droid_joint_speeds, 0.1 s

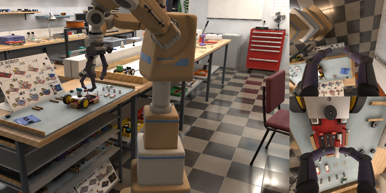R joints 99 14 -129 93 -58 -7 -156, 437 -217 82, 20 -13 -97, 79 -57 24, 8, tips 0 -14 130, 0 10 130. L joints 139 46 -121 128 -75 29 37, 308 309 301, 0 -1 -100, 63 78 0, 31, tips 0 24 146, 0 -23 147. Torso joints 610. Base. Camera 181 1412 588, -6 -95 -32, -100 6 2

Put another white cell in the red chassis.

[0.00, 0.02, -0.01, 0.01, 0.02, 0.00, -0.07, 1.00, 0.000, 0.000, 0.000, 0.000, 0.000, 0.000, 0.00, 0.00, 0.00, 0.00, 0.00, 0.00, 0.00, 0.75, 0.000, 0.000, 0.000, 0.000, 0.000, 0.000, 0.000, 0.000, 0.000, 0.00]
